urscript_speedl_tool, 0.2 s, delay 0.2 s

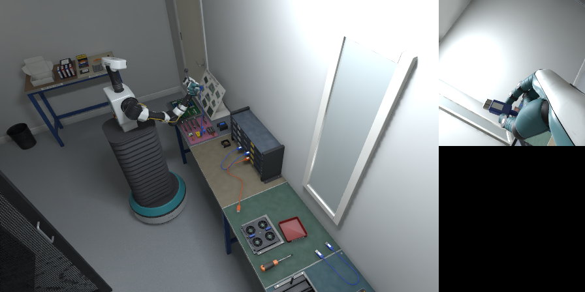R -197 1050 1616, 82 -19 -54, -55 -5 -83, 7, tips 19 30 124, 20 60 125, 7 45 63, -10 43 56, -22 42 51. Base. Camera 1564, -5 70 71, 100 6 0

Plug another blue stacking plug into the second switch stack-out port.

speedl(in_tool([0.000, 0.000, 0.000, 0.00, 0.00, 0.00]), a=5)
rq_move(255)
set_thumb([0.000, 0.000, 0.000])
set_index([0.000, 0.000, 0.000])
set_middle([0.000, 0.000, 0.000])
set_ring([0.000, 0.000, 0.000])
set_little([0.000, 0.000, 0.000])
set_base([0.000, 0.000, 0.00])
